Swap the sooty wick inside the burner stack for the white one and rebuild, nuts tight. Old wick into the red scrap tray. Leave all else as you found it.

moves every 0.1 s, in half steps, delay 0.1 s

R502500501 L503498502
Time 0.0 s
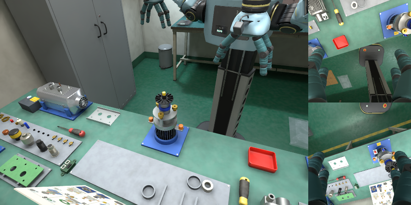C538 R498551463500600500573500431112t519434631i519566631m481566631r481434631e503510538 L558559367500600500427500568112t519566631i519434631m481434631r481566631e630518390

B503501499
B511502497
B522503493
B532505490
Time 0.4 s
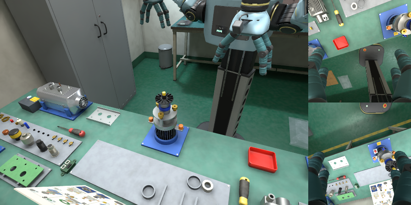C538 R497550462500600500572500431112t519434631i519566631m481566631r481434631e503510537 L557558366500600500428500569112t519566631i519434631m481434631r481566631e629518388

L493506492 B539506487
B545507486
R502498501 B548507485
B547507485
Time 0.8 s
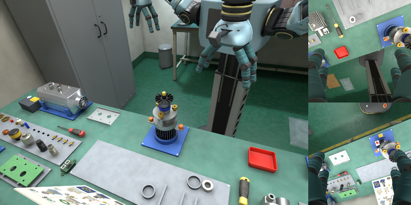C538 R485551452500600500570500428112t519434631i519566631m481566631r481434631e494510527 L542559354500600500430500571112t519566631i519434631m481434631r481566631e615518374

B544507486
B539506488
B531505490
B521503493
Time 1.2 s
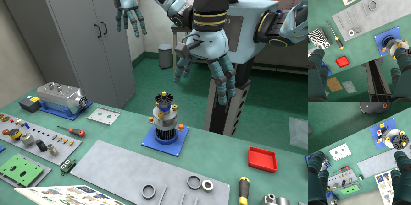C538 R471551440500600500567500425112t519434631i519566631m481566631r481434631e485510516 L523559339500600500433500574112t519566631i519434631m481434631r481566631e599518358

B510502497
hold
hold
L504498505
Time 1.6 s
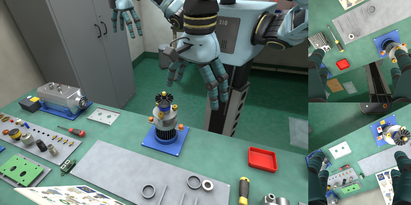C538 R469551439500600500566500425112t519434631i519566631m481566631r481434631e482510513 L520559337500600500434500575112t519566631i519434631m481434631r481566631e595518353

hold
hold
hold
hold
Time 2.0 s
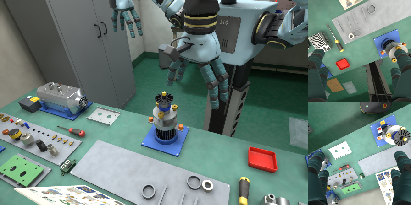C538 R468551438500600500566500425112t519434631i519566631m481566631r481434631e482510513 L520559337500600500434500575112t519566631i519434631m481434631r481566631e594518353

hold
hold
hold
hold
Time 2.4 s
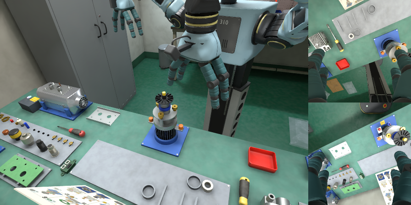C538 R469551439500600500566500425112t519434631i519566631m481566631r481434631e482510513 L520559337500600500434500575112t519566631i519434631m481434631r481566631e594518353

hold
R500498504
R495496513
R485496531
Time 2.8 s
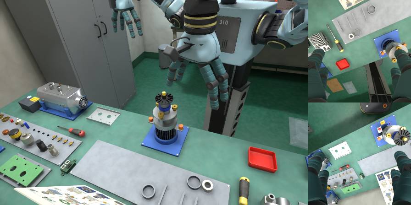C538 R469551439500600500566500425112t519434631i519566631m481566631r481434631e482510513 L520559337500600500434500575112t519566631i519434631m481434631r481566631e594518353

R471496550497500501500e506508538
R458496573e509514556
R449500593497498498500e512522571
R446506610494494494500e512538583
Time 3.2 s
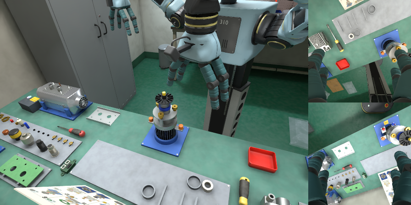C538 R464550445500600499566499425112t519434631i519566631m481566631r481434631e482512519 L520559337500600500434500575112t519566631i519434631m481434631r481566631e594518353

R450520624492488491500e515552591
R457536628489482487500e514570593
R472556622486472480500e511588589
R487578603481460477500e504610578
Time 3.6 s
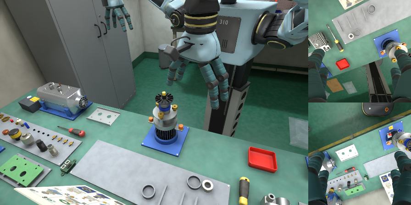C538 R455554467506600492571490430112t519434631i519566631m481566631r481434631e485520534 L520559337500600500434500575112t519566631i519434631m481434631r481566631e594518353

R506596575476446473500e494628559
R526610535472430472500e482640531
R546614492467418469500e472646500 Le499500502
R561608445464422466500e461642468
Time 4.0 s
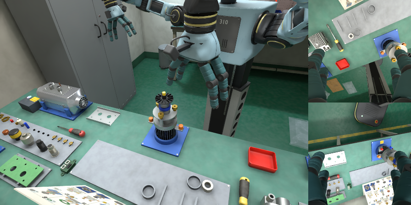C538 R456569478525595482585470457112t519434631i519566631m481566631r481434631e485541545 L520559338500600500434500575112t519566631i519434631m481434631r481566631e594518353

R575594405467438461500e452622438
R586576374475454456500e447610412
R597556355486464455500e441588386
R610540348498466460500e440558367
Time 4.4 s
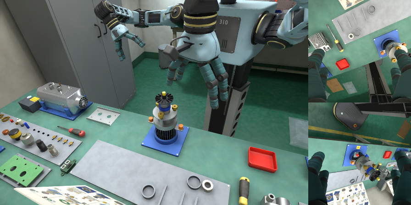C538 R468584463552583479584446494112t519434631i519566631m481566631r481434631e478563539 L520559337500600500434500575112t519566631i519434631m481434631r481566631e594518353

R621528353509464468500e444528355
R628518364516460479500e451500348
R619514377518460497500e460472348
R587516384510460515500e471446357
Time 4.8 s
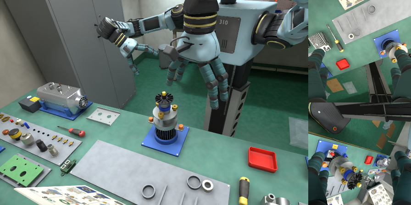C538 R484589442568573493573432507112t519434631i519566631m481566631r481434631e468570516 L520559337500600500434500575112t519566631i519434631m481434631r481566631e594518353

R539518387494462535500e482422370
R490516388478464550500e493406392
R454510395470464557500e503398410
R432500406470464561500e511398428
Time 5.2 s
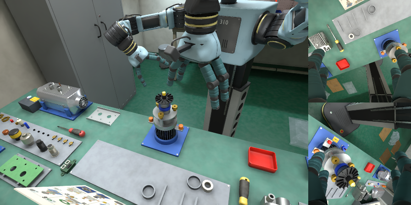C538 R492593421554583509579445527112t519434631i519566631m481566631r481434631e464560494 L520559337500600500434500575112t519566631i519434631m481434631r481566631e594517353

R419488419473466563500e518402441
R416478434477470561500e522408453
R418470446483474555500e525418461
R426468460487478548500e523430472
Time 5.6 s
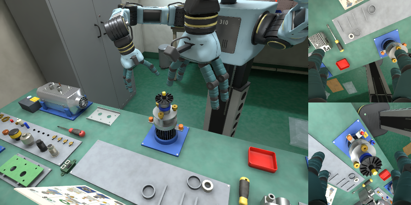C538 R479592408524597504584477549112t519434631i519566631m481566631r481434631e466544483 L520559337500600500434500575112t519566631i519434631m481434631r481566631e594518353

R438468471489484540500e520444481
R454474480492488530500e515462486
R472482489e510476490
R487488495499498511500e507490492
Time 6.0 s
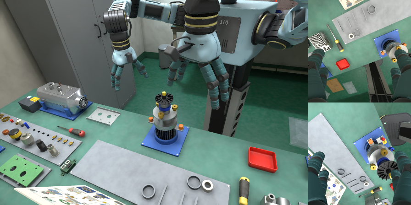C538 R468588403503600501582497558112t519434631i519566631m481566631r481434631e469534479 L520559337500600500434500575112t519566631i519434631m481434631r481566631e594518353

R496494500e503496495
hold
hold
hold
hold
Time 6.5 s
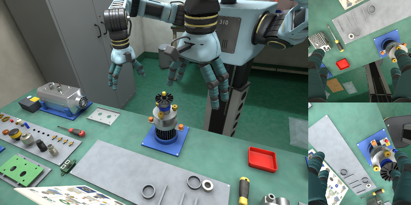C538 R467587402500600500582500558112t519434631i519566631m481566631r481434631e470532479 L520559337500600500434500575112t519566631i519434631m481434631r481566631e594518353

hold
R502498504
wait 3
R513520514498500499500t500509500i500491500m500491500r500509500 L505508512500488500500t500490500i500510500m500510500r500490500
R524546527497500498500t500512500i500488500m500488500r500512500 L508520523500476500500t500488500i500512500m500512500r500488500
R536574541495500497500t500511500i500489500m500489500r500511500 L508532534502464501500t500489500i500511500m500511500r500489500
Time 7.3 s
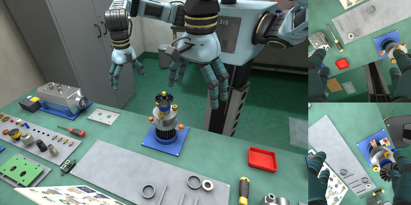C538 R468589403500600500582500558106t519439632i519561632m481561632r481439632e470533480 L520560338500600500432500573105t519560632i519439632m481439632r481561632e594518353

R544590553t500511499i500489499m500490499r500510499 L511538541502456501500t500489500i500511500m500511500r500489500
R548600557496500495500t500511500i500489500m500489500r500511500 L512542544502452501500t500489500i500511500m500511500r500489500
R550604558496498495500t500511500i500489500m500489500r500511500 L511542545502450501500t500489500i500511500m500511500r500489500
R551604557494498494500t500512500i500488500m500488500r500512500 L511542545502448501500t500489500i500511500m500511500r500489500
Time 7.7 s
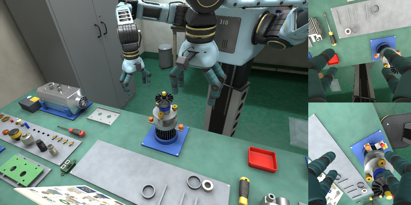C538 R475603411501600497582501558077t519454631i519547631m481548631r481452631e467537487 L522566344500600501416499554077t519546631i519453631m481453631r481547631e598518352

R549598556t500512500i500489500m500489500r500511500 L511542545502448501500t500489500i500511500m500511500r500489500
R542584547496500495500t500512500i500489500m500489500r500511500e493528528 L511544545503448502500t500489500i500511500m500511500r500489500
R534564538t500512500i500488500m500488500r500512500 L512544544503450502500t500488500i500511500m500511500r500489500
R522538522t500505500i500488500m500488500r500512500 L514544545503450502500t500495500i500512500m500512500r500488500e508496502
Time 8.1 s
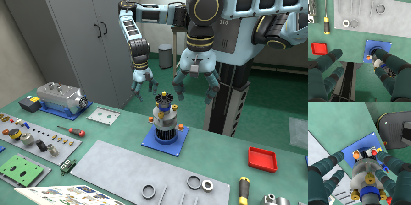C538 R482619419503600495581500558049t519469631i519534631m481535631r481465631e465544494 L523574351498600501404498527051t519532631i519465632m481465632r481535632e601518352

Rt500505500i500495500m500495500r500505500 L514544545503450499500t500494500i500505500m500505500r500495500
Rt500501500i500498500m500498500r500502500 L511544545503448499500i500506499m500506499r500494499
Rt500510497i500486496m500486496r500514496 L511544545502448501500t500489497i500515496m500515496r500485496
Rt500501499i500498499m500498499r500502499 L511544545502448501500t500498499i500503499m500503499r500497499
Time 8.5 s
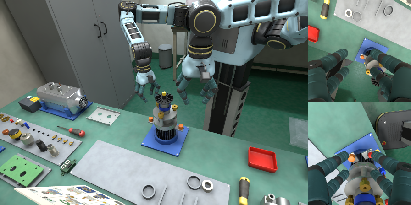C538 R484623421504600494581500558036t519475631i519527631m481527631r481473631e464545495 L525581358498600502400498498034t519524631i519474631m481474631r481526631e602517352

Rt500509498i500485496m500485496r500515496 L512542544502450501500t500502500e500504496
Rt500497501i500504501m500504501r500496501 L514542545503450502500i500495501m500495501r500505501e498512492
L514544545503450502500e497512494
Rm500507502r500493502 L512544544503448502500i500499501m500499501r500501501
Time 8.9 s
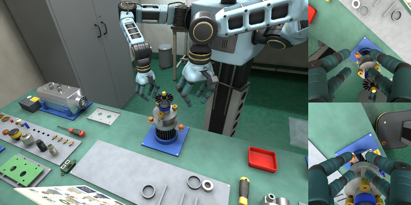C538 R484623421504600494581500558020t519481630i519517629m481517629r481483629e464545495 L526587364497600502404497473030t519524631i519477630m481477630r481523630e603517352

L511544545502448501500
L511544545502448501500
L513544546502448501500e487510495
L512544544502450501500e483514493
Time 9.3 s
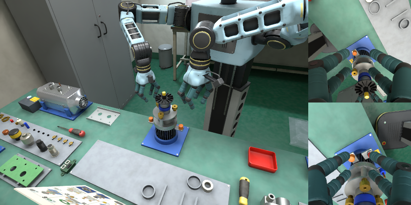C538 R484623421504600494581500558031t519477631i519524631m481524631r481476631e464545495 L528596372495600501418497443032t519524631i519476631m481476631r481524631e601518352

L512544544504450500500e481510496
L512542544503450502500
L512544544502448501500
L513544546502448501500
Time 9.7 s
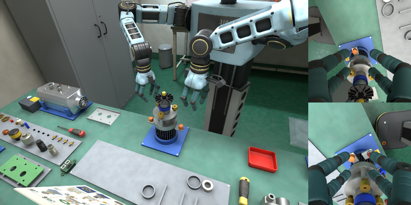C538 R484623421504600494581500558031t519477631i519524631m481524631r481476631e464545495 L530603379494600501437498422032t519524631i519476631m481476631r481524631e599519352

L511544545502448501500e469504505
L513544546503448502500e470514499
L512544544502450501500e468514500
L512542544503450502500e461510508
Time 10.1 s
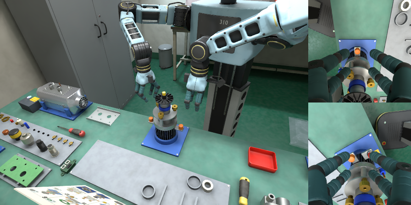C538 R484623421504600494581500558031t519477631i519524631m481524631r481476631e464545495 L531611386494600500463498407032t519524631i519476631m481476631r481524631e594518353

L512542544502450501500e457502515
L512542544503448502500e457496519
L512542544502450501500e454500520
L510536538502456501500e458504517
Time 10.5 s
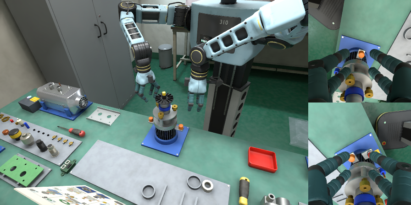C538 R484623421504600494581500558031t519477631i519524631m481524631r481476631e464545495 L533618393493600499491499400032t519524631i519476631m481476631r481524631e587519355

L509528528502466501500e466504515
L508518518
L506508510502490501500
hold
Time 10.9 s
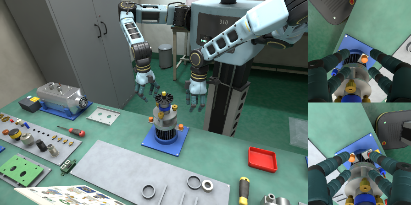C538 R484623421504600494581500558031t519477631i519524631m481524631r481476631e464545495 L534623398493600499509499400032t519524631i519476631m481476631r481524631e581519358

hold
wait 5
L504498500
hold
hold
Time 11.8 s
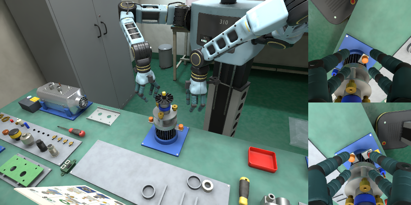C538 R484623421504600494581500558031t519477631i519524631m481524631r481476631e464545495 L534623398493600499510500400032t519524631i519476631m481476631r481524631e581519358

L502500501
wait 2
R521504487491500495500 L483502506500500504500
R539510472485500489500 L462506510499500511500
R551514463482500487500 L443510516498500515500
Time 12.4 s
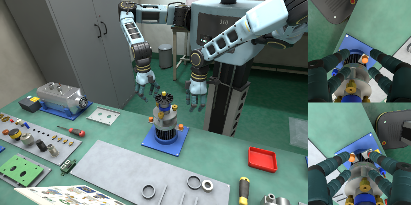C538 R484623421504600494581500558031t519477631i519524631m481524631r481476631e464545495 L534623398493600499510500400032t519524631i519476631m481476631r481524631e581519358

R550512464482500487500 L436512516499500518500
R538508473487500490500 L438510515499500518500
L448508514498502515500
L466504511
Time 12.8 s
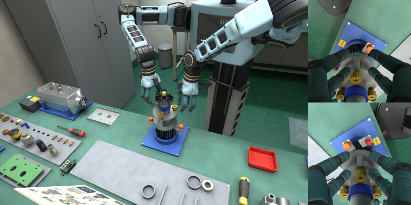C538 R492625414511598484581500558031t519477631i519524631m481524631r481476631e464548493 L524625401484599498510500400032t519524631i519476631m481476631r481524631e574521361

L484502507500500507500
hold
hold
hold
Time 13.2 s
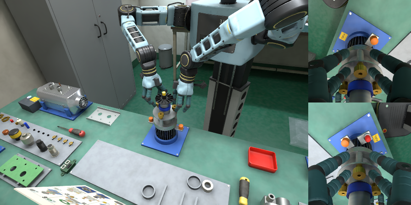C538 R493625413512598483581500558031t519477631i519524631m481524631r481476631e464548492 L519625402480598498509500400032t519524631i519476631m481476631r481524631e572522362

hold
R473500503 L523498525
R456500509500502500500 L543498538e495484518
R485500531 L545498498e524494486
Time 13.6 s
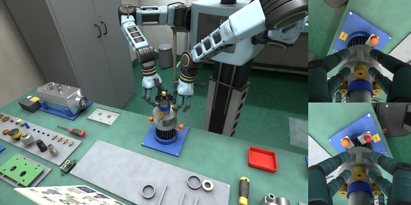C538 R492625413512598483581500558031t519477631i519524631m481524631r481476631e464548493 L520625402479598498510500400032t519524631i519476631m481476631r481524631e572521362

R534498545 L526498446e555528444
R568498518 L481500429498500499500e542552439
R567498471 L443502451
R515500437 L436502514
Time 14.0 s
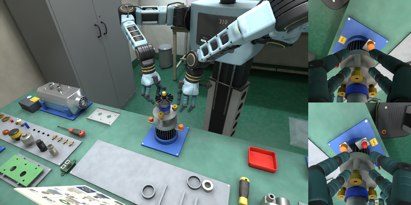C538 R493625419512598482582500557031t519476631i519524631m481525631r481476631e464548497 L523625399479598498509500400032t519524631i519476631m481476631r481524631e577524357

R468502431r500508499 L452500567
R436500470r500511499 L512500576m500510499
R440498524r500504499 L563498552m500504499
R489496563e495494562 L574498487m500501499
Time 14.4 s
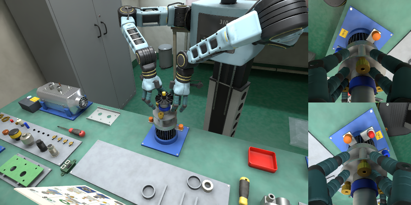C538 R492625409513598484582499557031t519476631i519524631m481528632r481475631e464549489 L516625404480598497509499400032t519524631i519476631m481475632r481526632e570527360

R538498570m500487498r500499500e497492549 L550498436r500490498e575510446
R567498527m500490498e501492498 L488500424m500499500r500494499e548526456
R564500477m500497499e504496452 L441502450r500498499e500532484
R514500439 L434502515e451520521
